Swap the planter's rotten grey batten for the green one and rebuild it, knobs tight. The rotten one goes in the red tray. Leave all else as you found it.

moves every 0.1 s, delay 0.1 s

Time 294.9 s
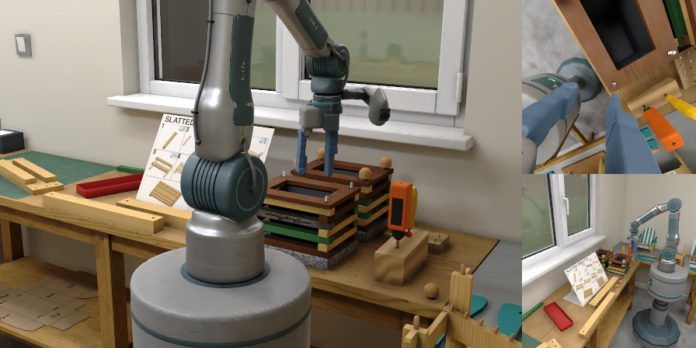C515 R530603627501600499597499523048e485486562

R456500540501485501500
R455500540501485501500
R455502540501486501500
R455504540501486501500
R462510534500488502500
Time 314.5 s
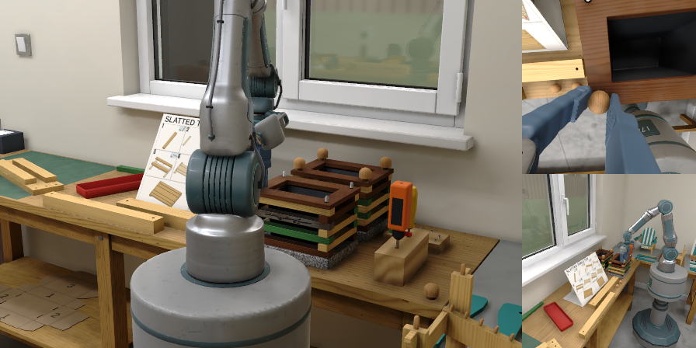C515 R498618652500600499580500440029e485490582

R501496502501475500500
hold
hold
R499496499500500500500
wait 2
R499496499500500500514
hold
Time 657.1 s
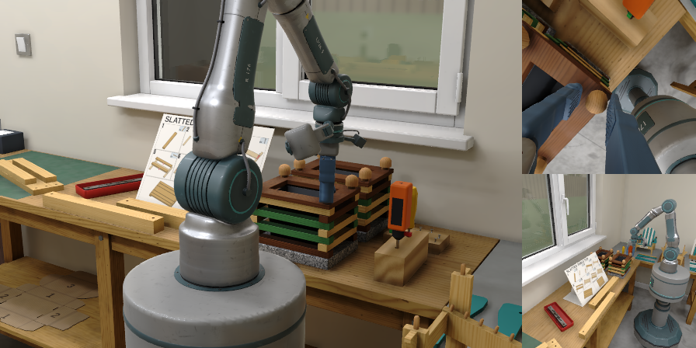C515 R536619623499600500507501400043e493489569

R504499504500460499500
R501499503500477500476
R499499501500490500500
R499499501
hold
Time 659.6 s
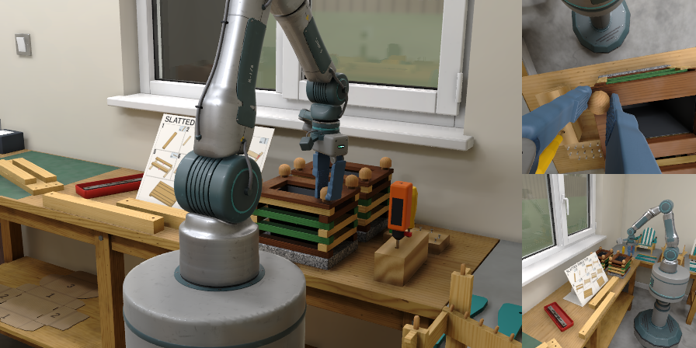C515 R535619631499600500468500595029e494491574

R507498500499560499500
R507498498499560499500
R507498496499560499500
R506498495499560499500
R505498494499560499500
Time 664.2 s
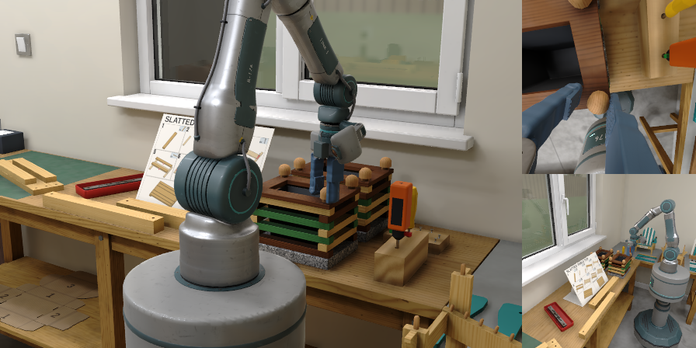C515 R538619624500600500555500417039e494490570

hold
R499498500500500500500
hold
R497498499500513500500
R495498498500536500500
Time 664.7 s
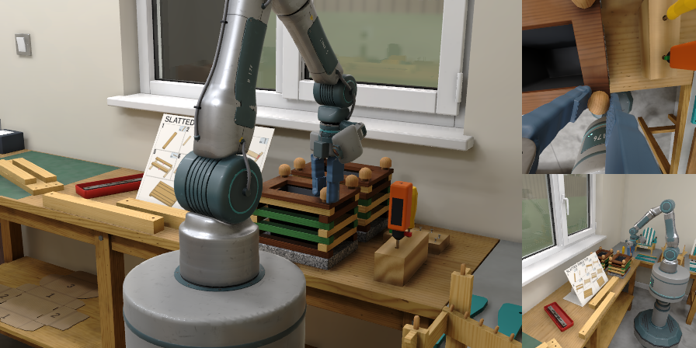C515 R538619624500600500551500414030e494490570

R492498498500554499500
R491498499500560499500
R491499501500561500500
R492499502500561500500
R493499504500561500500
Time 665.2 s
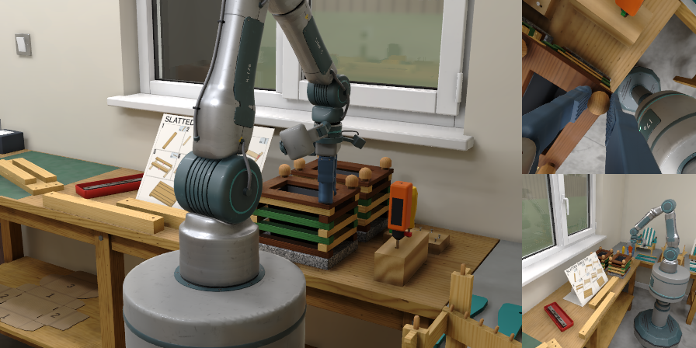C515 R534619624501600500454500411029e492489569

R494499505500561500500
R495499506501561500500
R497499507501561500500
R498499508501560500500
R500499508501560500500
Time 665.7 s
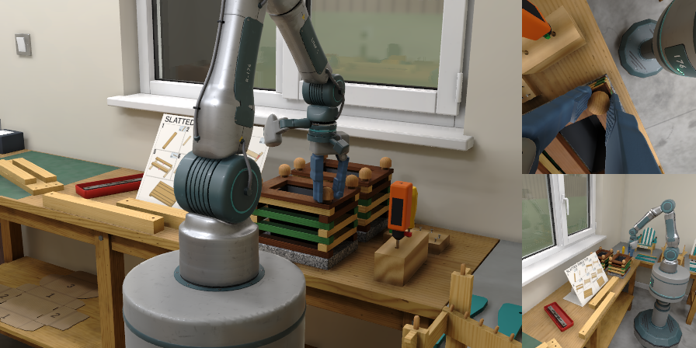C515 R532619627500600499400500507029e493490571

R502499508501561499500
R503499507500561499500
R505499506500561499500
R506498505500561499500
R507498503500561499500
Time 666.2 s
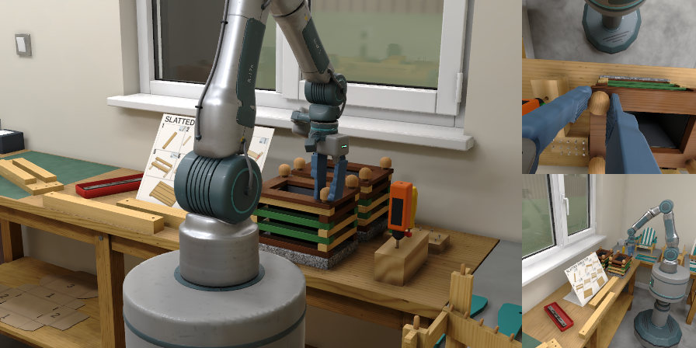C515 R534619630499600499449500586029e494491574

R508498501500561498500
R508499500500560498500
R508499498500560499500
R507498496499560499500
R506499495499560499500
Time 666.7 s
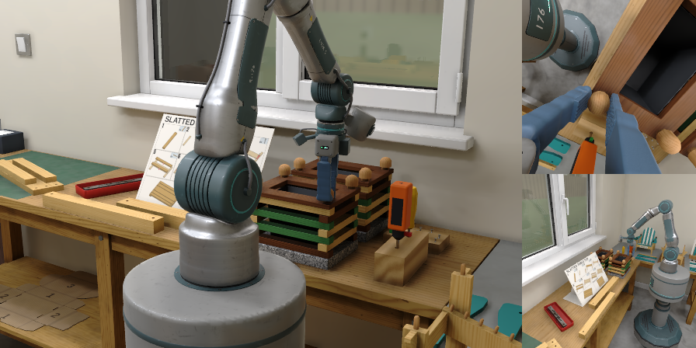C515 R538619630499600501550500586029e496491574

R505498493499560499500
R504498492499560500500
R502498492499560500500
R500498491499560500500
R499498493499548500500
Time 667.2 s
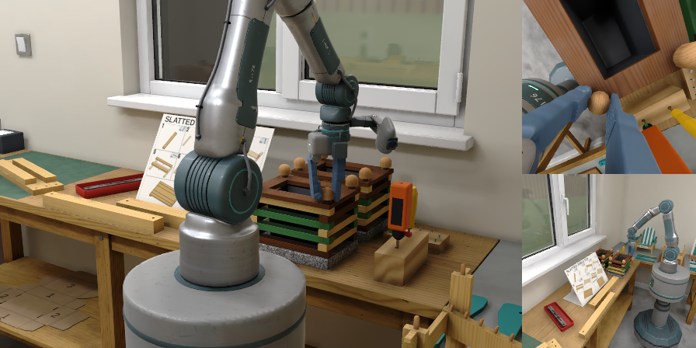C515 R540620627500600501599500488029e496490572

R499498496499525500500
R499498498499507500500
hold
hold
R499498499500500500514
hold
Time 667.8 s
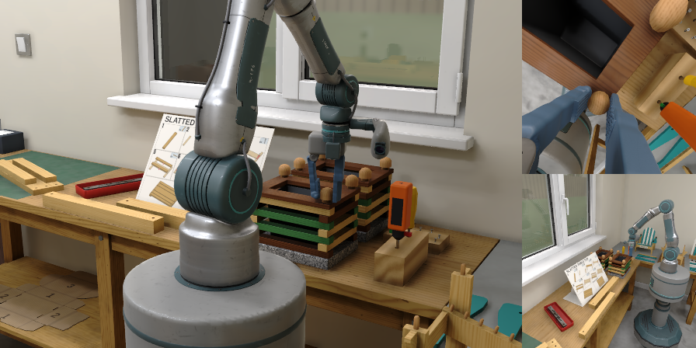C515 R540620626500600500597500476030e496490572

hold
hold
R500499502500487500500
R502499505500463500500
R502499508500444500500
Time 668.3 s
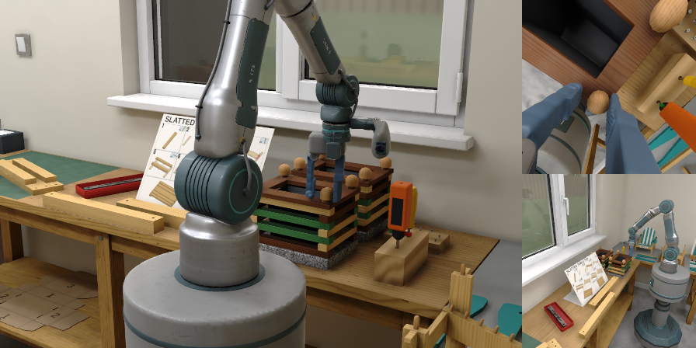C515 R540619627500600500600500498044e496491573

R499499509501437500500
R495499509501436500500
R492499507501437500500
R490499505500437500500
R489499503501437500500
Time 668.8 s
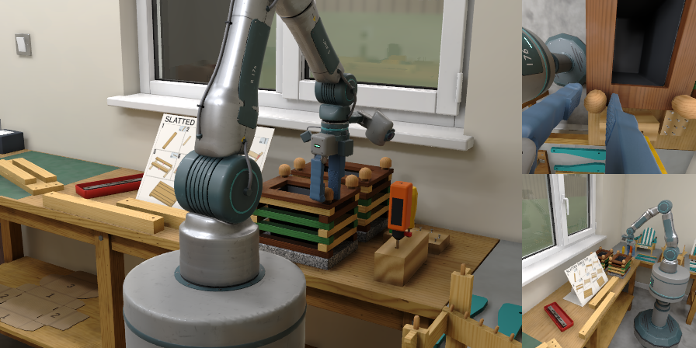C515 R539619631500600500556500583044e496491575

R489499501501437501500
R489499499501437501500
R489498497500437501500
R490498494500437500500
R491499492500437501500
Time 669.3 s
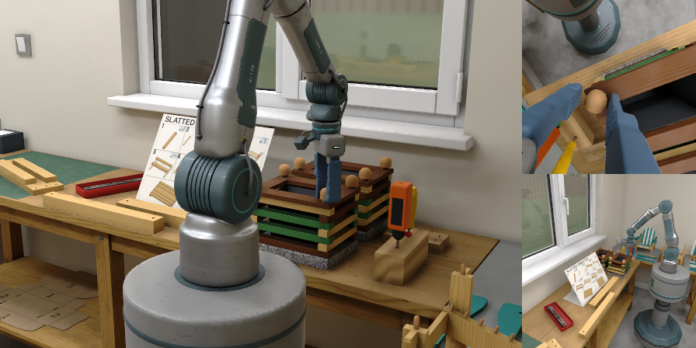C515 R533619631500600500441501580044e494490574

R493499490500436501500
R495499489500436501500
R497499489500437501500
R500499489500437501500
R502499489500437501500
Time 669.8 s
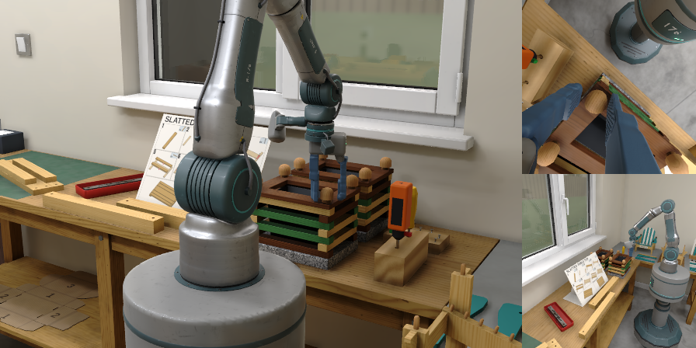C515 R531619627500600500400500493044e492489570

R505499490500437500500
R506499491500437500500
R508499493500437500500
R509499495500437500500
R509499498500436500500
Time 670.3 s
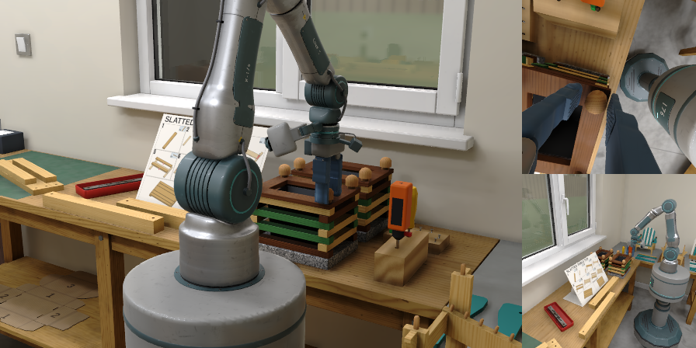C515 R534620623500600501463500407044e493489569

R509499501500436500500
R507498503500445500500
R504499504500460499500
R501499503500476499476
hold
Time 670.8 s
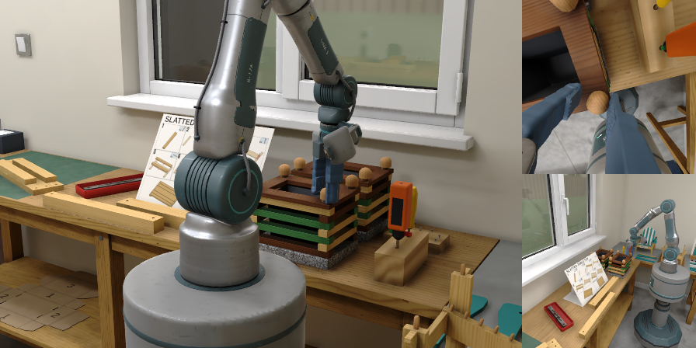C515 R538620624500600500553500415044e495490570

hold
hold
hold
hold
R498498499500513500500
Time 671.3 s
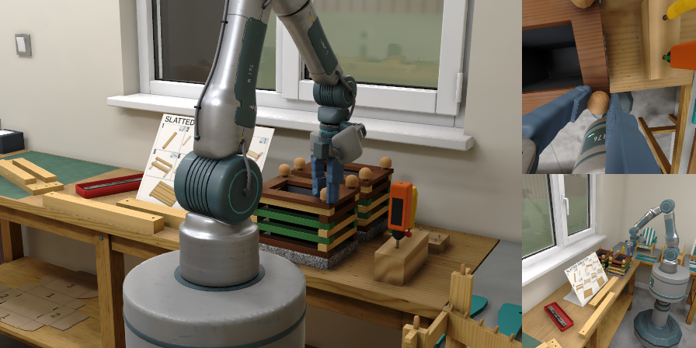C515 R538620624500600500555500416030e495490571

R495499498500535500500
R493499498500553499500
R492498499500560499500
R491498501500561500500
R492498502500561501500
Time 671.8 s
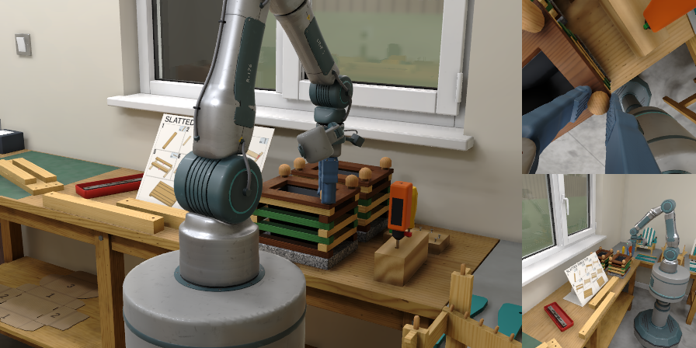C515 R535620623501600500485500401030e493489570

R492498504500561501500
R494498505500561500500
R495498507500561500500
R496498507500561500500
R498498508501561500500
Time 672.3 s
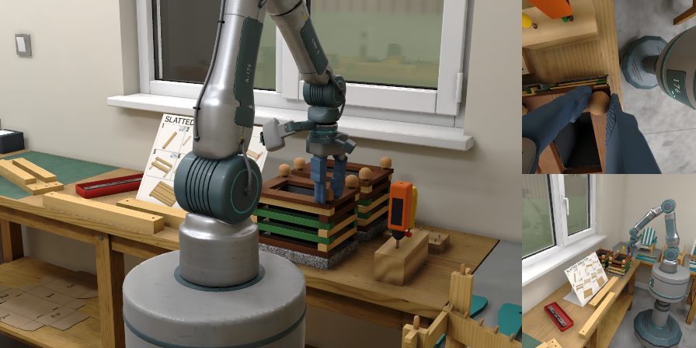C515 R532620626500600499406500465030e492490571

R500498508501561500500
R502498508501561500500
R504498507501561499500
R505498506500561499500
R506498505500561499500
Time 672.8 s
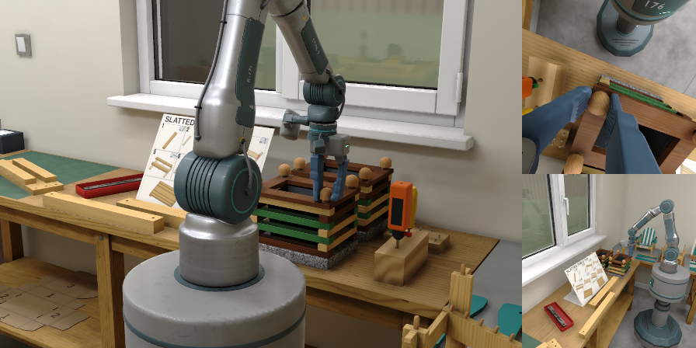C515 R533620629499600499424500565030e494490573

R507498503500561499500
R508498502500561498500
R508498500500561499500
R508498498500562499500
R508498496500562499500
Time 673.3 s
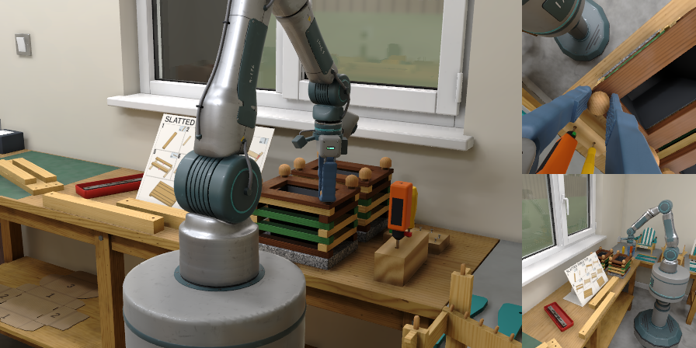C515 R536620631499600500519500598030e496491575

R507498494500563499500
R505498493499562499500
R503499493499561499500
R502498491499561500500
R500498491500562500500
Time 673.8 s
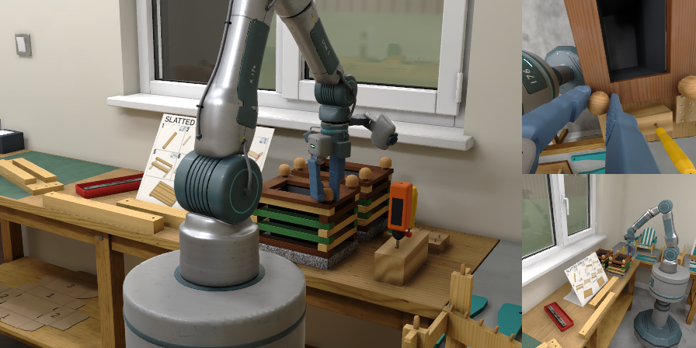C515 R540620629500600500595500531031e496491573

R499498493499549500500
R499499496499526500500
R499498498
hold
R499498499
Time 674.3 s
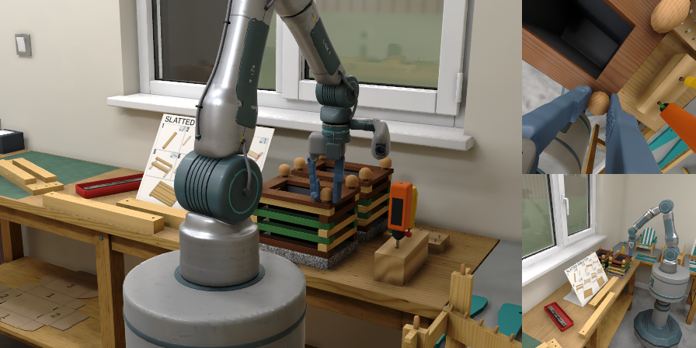C515 R540620626500600500597500477030e496491572

R499498499500501500510
R499498499500501500509
hold
hold
R499497499
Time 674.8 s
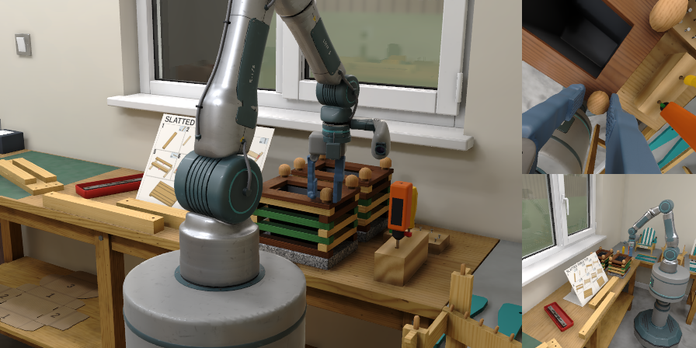C515 R540620626500600500597500476039e496491572

R500494499
R501487499
R501480499
R500473499
R499468499
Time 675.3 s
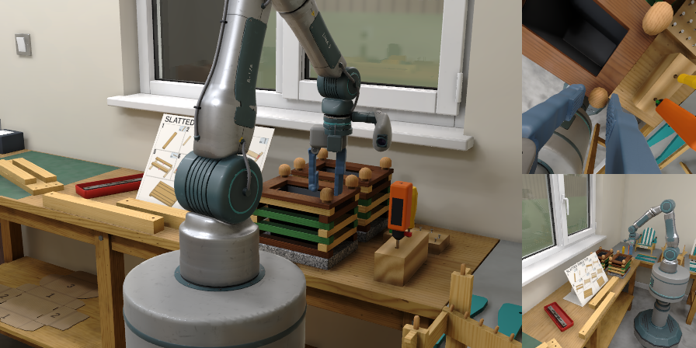C515 R540613626500600500597500476039e493489569

R495463495500500500506
R489459487
R480460476500500500516
R473467466
R468474461500500500510
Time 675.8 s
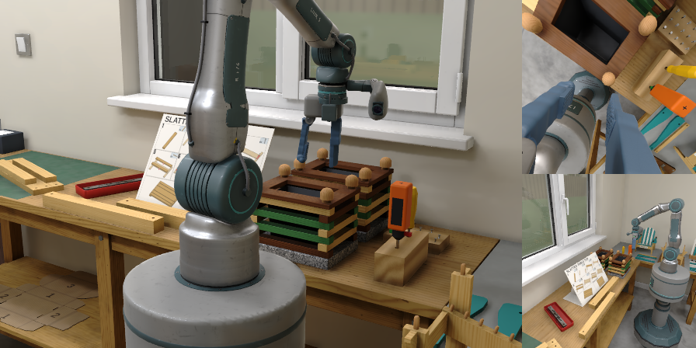C515 R533594618500600500597500476055e480486552

R467477460
R470479463499500500506
R475483469
R484489480499500501500
R492495490
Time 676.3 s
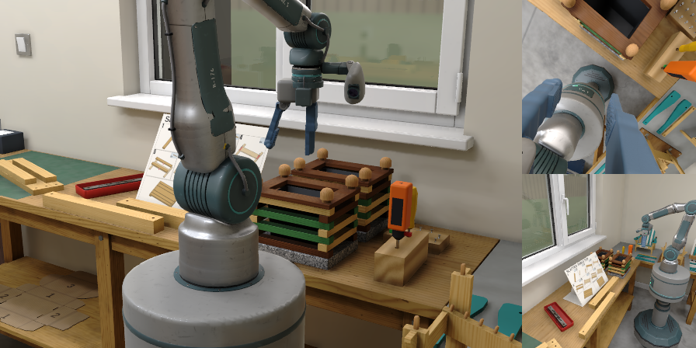C515 R519585601501600501597500476070e463488533

hold
hold
R500499500
hold
hold
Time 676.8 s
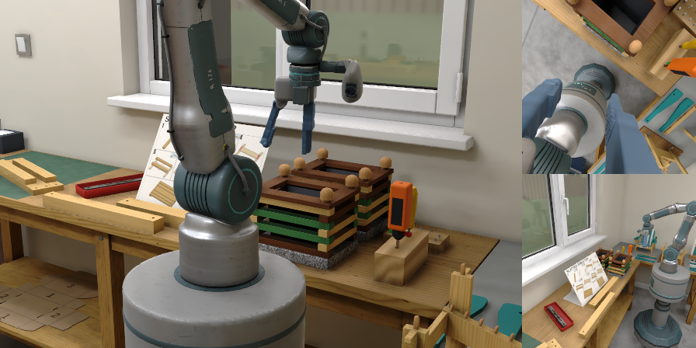C515 R519585601500600500597500476070e463488532

hold
hold
hold
hold
hold
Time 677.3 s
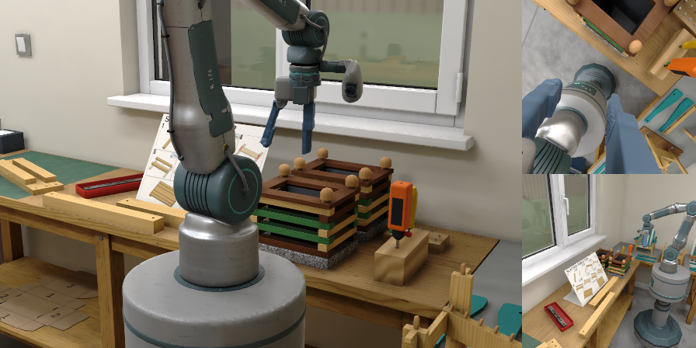C515 R519585601500600500597500476070e463488532

hold
hold
hold
hold
hold
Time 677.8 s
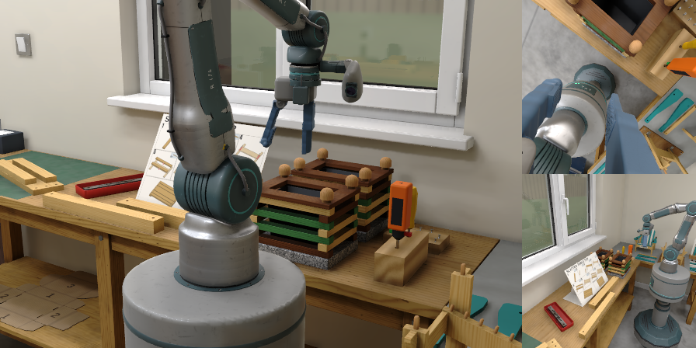C515 R519585601500600500597500476070e463488532

done
